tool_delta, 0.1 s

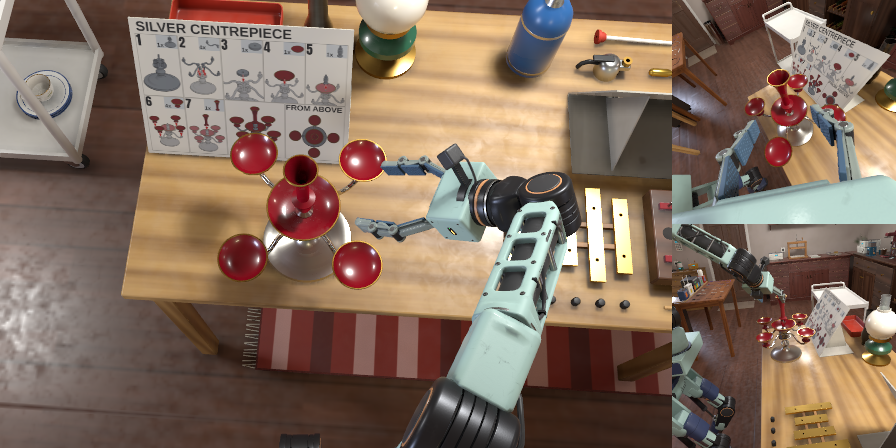R 74 1010 421, -71 64 31, 40 0 92, 90. Base. Camera 1381, 0 94 35, 100 -1 0

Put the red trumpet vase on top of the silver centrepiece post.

done
